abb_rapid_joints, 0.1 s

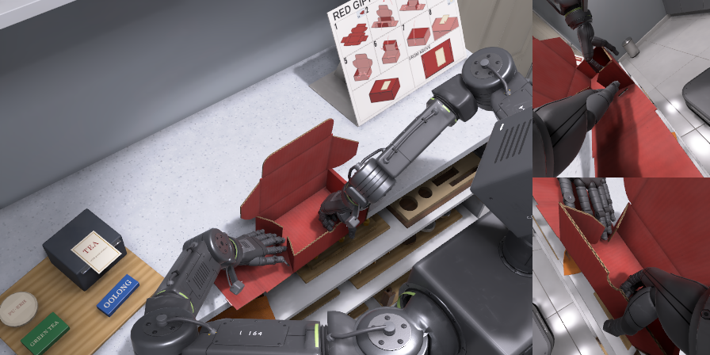R joints 89 26 -121 113 51 -57 85, 418 -40 869, -26 -8 -96, 91 31 -27, 41, tips 13 8 105, 18 59 104, 4 64 103, -11 65 102, -23 67 92. L joints 77 53 -110 97 116 -35 -63, 452 166 851, 0 -2 -100, -9 100 -2, 23, tips 46 -87 62, 22 -118 85, 4 -129 85, -15 -121 83, -34 -104 70. Torso joints 770. Base. Camera -92 536 2021, 49 -36 -79, -59 -81 1
T_ROB_R: MoveAbsJ [89.3,25.8,-121.4,113.2,51.2,-57.0,85.5], vmax, fine, tool0;
T_ROB_R: g_MoveTo 41.3;
T_ROB_R: Set_thumb [13.0,7.8,104.5];
T_ROB_R: Set_index [17.6,59.4,103.9];
T_ROB_R: Set_middle [3.7,64.0,103.3];
T_ROB_R: Set_ring [-10.8,65.0,102.3];
T_ROB_R: Set_little [-23.0,67.1,92.1];
T_ROB_L: MoveAbsJ [76.7,52.9,-109.9,97.2,115.8,-35.1,-63.2], vmax, fine, tool0;
T_ROB_L: g_MoveTo 23.4;
T_ROB_L: Set_thumb [46.1,-87.4,62.1];
T_ROB_L: Set_index [21.9,-117.7,85.0];
T_ROB_L: Set_middle [4.3,-129.2,84.5];
T_ROB_L: Set_ring [-14.6,-121.0,82.7];
T_ROB_L: Set_little [-34.1,-104.5,70.2];
Set_torso [769.5];
Set_base [0.0,0.0,0.0];

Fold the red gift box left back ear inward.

T_ROB_R: MoveAbsJ [88.6,25.7,-121.8,112.2,51.3,-56.3,85.0], vmax, fine, tool0;
T_ROB_R: g_MoveTo 49.5;
T_ROB_R: Set_thumb [13.0,8.4,104.6];
T_ROB_R: Set_index [17.6,70.4,105.8];
T_ROB_R: Set_middle [3.7,70.2,105.4];
T_ROB_R: Set_ring [-10.9,65.1,102.4];
T_ROB_R: Set_little [-23.0,67.2,92.1];
T_ROB_L: MoveAbsJ [78.4,48.5,-113.0,98.2,112.3,-30.8,-55.6], vmax, fine, tool0;
T_ROB_L: g_MoveTo 23.7;
T_ROB_L: Set_index [22.9,-120.7,80.0];
T_ROB_L: Set_middle [3.3,-129.2,85.5];
T_ROB_L: Set_ring [-14.7,-121.6,82.1];
T_ROB_L: Set_little [-33.6,-105.1,70.0];
